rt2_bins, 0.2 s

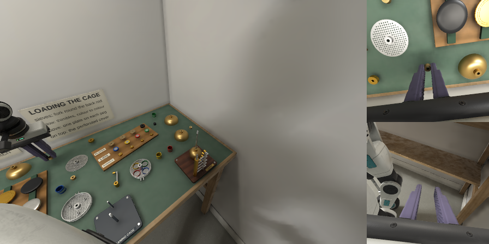R 243 -161 703, 13 88 -46, 99 -14 0, 30. L 256 684 898, 8 13 -99, -87 50 0, 15. Base. Camera 150 31 1364, 72 28 -64, 36 -93 0

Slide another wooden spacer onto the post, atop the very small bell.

0 128 128 128 128 128 128 195 133 117 165 128 128 128 255 128 128 128
